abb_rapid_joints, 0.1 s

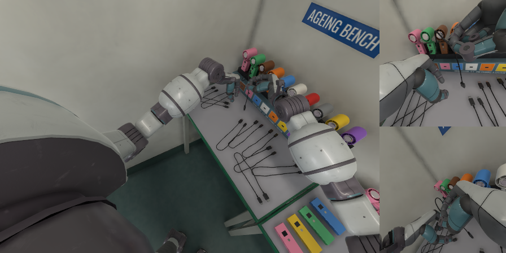R joints 49 23 -52 92 30 -31 89, 768 137 226, 13 90 -42, 99 -15 0, 0, tips 24 47 134, 28 63 136, 9 56 79. L joints 35 24 -18 91 37 -66 22, 765 184 111, 1 -34 -94, -100 4 -2, 12, tips 21 -35 153, 23 -81 155, 9 -54 93. Torso joints 554. Base. Camera 107 39 743, 48 31 -82, 54 -84 0
T_ROB_R: MoveAbsJ [49.2,22.7,-52.5,92.3,30.0,-30.6,88.6], vmax, fine, tool0;
T_ROB_R: g_MoveTo 0.0;
T_ROB_R: Set_thumb [23.9,47.3,133.8];
T_ROB_R: Set_index [28.0,62.8,135.6];
T_ROB_R: Set_middle [8.7,55.7,78.5];
T_ROB_L: MoveAbsJ [35.1,24.0,-17.7,91.4,36.7,-65.9,21.5], vmax, fine, tool0;
T_ROB_L: g_MoveTo 11.6;
T_ROB_L: Set_thumb [21.2,-35.5,152.9];
T_ROB_L: Set_index [23.3,-80.6,154.6];
T_ROB_L: Set_middle [8.8,-54.3,93.0];
Set_torso [554.5];
Set_base [0.0,0.0,0.0];

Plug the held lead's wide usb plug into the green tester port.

T_ROB_R: MoveAbsJ [59.5,25.1,-64.4,85.7,50.4,-21.6,77.4], vmax, fine, tool0;
T_ROB_R: g_MoveTo 0.4;
T_ROB_R: Set_thumb [25.0,57.0,128.7];
T_ROB_R: Set_index [30.1,53.1,129.4];
T_ROB_R: Set_middle [8.7,55.4,78.8];
T_ROB_L: MoveAbsJ [35.1,24.1,-17.6,91.4,36.7,-65.8,21.5], vmax, fine, tool0;
T_ROB_L: g_MoveTo 11.7;
T_ROB_L: Set_thumb [21.1,-35.3,152.9];
T_ROB_L: Set_index [22.6,-80.6,154.2];
T_ROB_L: Set_middle [8.0,-54.8,93.2];
